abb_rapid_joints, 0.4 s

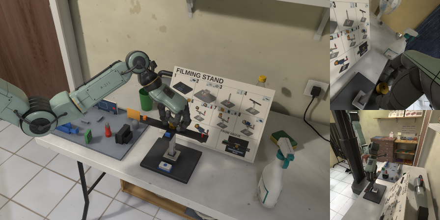R joints 33 32 83 -27 -89 43, 596 -428 201, 0 0 -100, 15 -99 0, 35, tips 18 28 148, 31 82 149, 7 83 150, -13 50 72. Torso joints 673. Camera -86 -783 862, 68 39 -62, 51 -86 2
MoveAbsJ [32.9,31.5,83.4,-26.7,-88.8,42.9], vmax, fine, tool0;
g_MoveTo 34.9;
Set_thumb [17.5,28.3,147.9];
Set_index [31.0,81.8,149.0];
Set_middle [6.5,82.8,149.7];
Set_ring [-13.2,49.5,72.0];
Set_torso [673.3];

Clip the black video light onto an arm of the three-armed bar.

MoveAbsJ [32.8,32.1,84.4,-26.7,-90.2,42.3], vmax, fine, tool0;
g_MoveTo 49.2;
Set_thumb [19.6,20.6,148.6];
Set_index [30.9,91.2,149.6];
Set_middle [8.0,91.1,149.6];
Set_ring [-13.2,48.3,79.4];
